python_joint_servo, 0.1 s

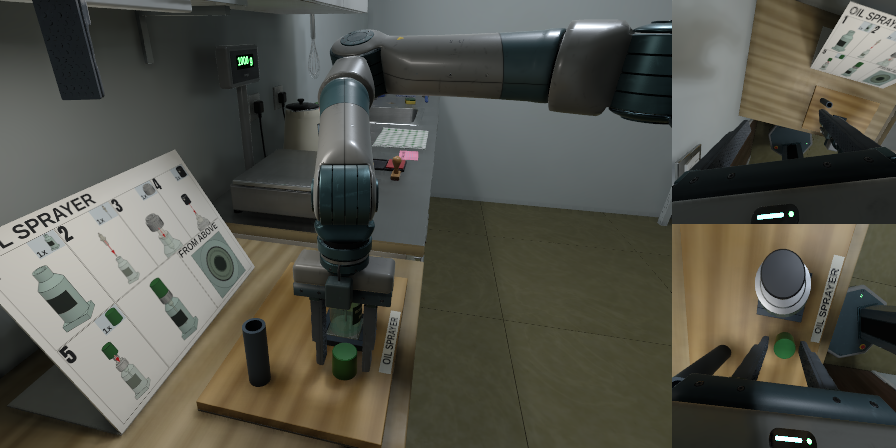R joints 91 45 -114 123 -102 70 11, 486 -217 47, 0 0 -100, -93 36 1, 56. L joints 113 1 -86 50 105 -108 52, 691 -17 453, 0 0 -100, 0 -100 0, 128. Torso joints 800. Camera 567 211 481, -14 -89 -44, -99 16 0
right.servo_j([1.593, 0.782, -1.992, 2.142, -1.785, 1.220, 0.195])
right.gripper.move(0.056)
left.servo_j([1.969, 0.022, -1.500, 0.880, 1.835, -1.879, 0.914])
left.gripper.move(0.128)
torso.move(0.800)

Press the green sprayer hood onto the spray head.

right.servo_j([1.592, 0.781, -1.993, 2.141, -1.787, 1.219, 0.195])
left.servo_j([1.967, 0.023, -1.500, 0.882, 1.835, -1.878, 0.915])
torso.move(0.801)
